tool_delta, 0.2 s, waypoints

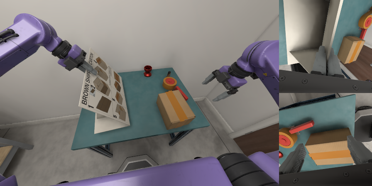R 364 354 315, -18 98 11, 14 14 -98, 94. L -228 285 367, 48 87 12, 85 -49 20, 7. Base. Head -8 50. Camera 572, 0 77 64, 100 0 0

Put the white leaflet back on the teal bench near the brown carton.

R500500500 L481508504500482532493 B500500500
